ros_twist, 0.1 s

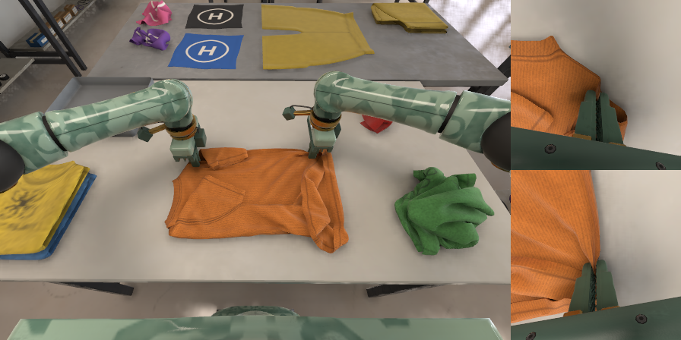R 550 -164 15, 1 0 -100, 100 0 1, 4. L 522 167 14, 0 -1 -100, 100 1 0, 3. Base. Head 0 56. Camera 155 0 513, 56 0 -83, 0 -100 0

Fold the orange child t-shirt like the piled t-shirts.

right_twist: {linear: {x: 0.000, y: 0.000, z: 0.000}, angular: {x: 0.00, y: 0.00, z: 0.00}}
right_gripper: {position: 0.001}
left_twist: {linear: {x: 0.000, y: 0.000, z: 0.000}, angular: {x: 0.00, y: 0.00, z: 0.00}}
left_gripper: {position: 0.000}
cmd_vel: {linear: {x: 0.000, y: 0.000}, angular: {z: 0.00}}
head: {pan: 0.00, tilt: 0.00}
